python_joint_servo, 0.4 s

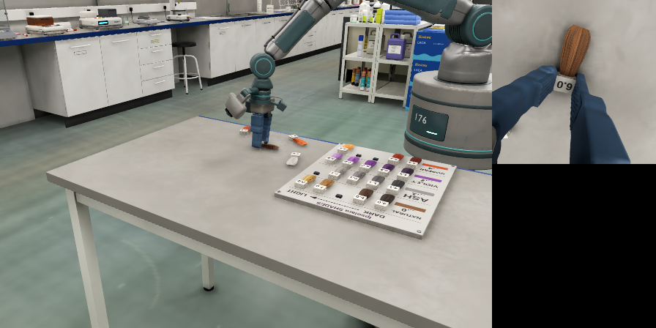R joints 18 65 71 6 41 35, 694 -197 13, 8 5 -100, 84 54 9, 25. Torso joints 264. Base. Camera 1277 928 478, -40 -83 -39, -90 43 0
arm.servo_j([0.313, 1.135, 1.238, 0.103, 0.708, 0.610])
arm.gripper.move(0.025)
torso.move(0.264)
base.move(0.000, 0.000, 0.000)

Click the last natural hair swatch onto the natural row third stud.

arm.servo_j([0.295, 1.073, 1.276, 0.104, 0.735, 0.577])
arm.gripper.move(0.000)
